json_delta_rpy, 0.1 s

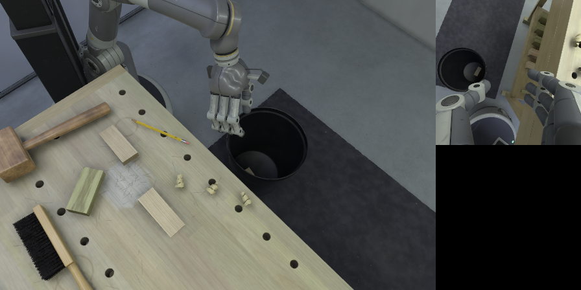R 383 -532 882, 12 -41 -90, -76 -63 18, 73, tips 0 -50 176, 30 47 178, 0 47 178, -30 48 178. Camera 118 -961 1664, 21 41 -89, 94 -32 7

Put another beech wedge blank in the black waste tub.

{"arm": {"position": {"x": -22.8, "y": -11.2, "z": 13.6}, "rotation": {"roll": -1.7, "pitch": -0.6, "yaw": 1.0}}}
